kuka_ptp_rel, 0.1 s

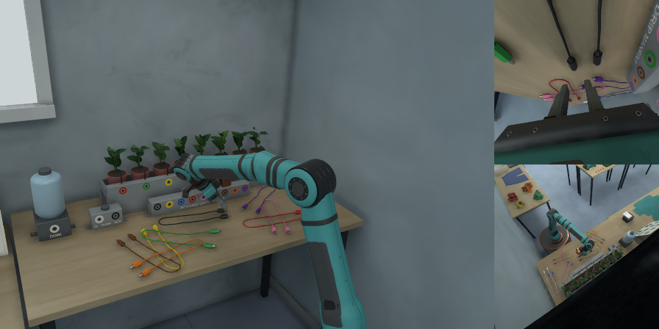R joints -7 17 91 -34 93 124, 757 -34 68, -24 -59 -77, 93 -38 0, 29. Camera -440 917 910, 68 -61 -40, -65 -76 5

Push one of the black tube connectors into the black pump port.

PTP_REL {A1 -0.02, A2 0.10, A3 0.30, A4 0.02, A5 -0.32, A6 0.24}
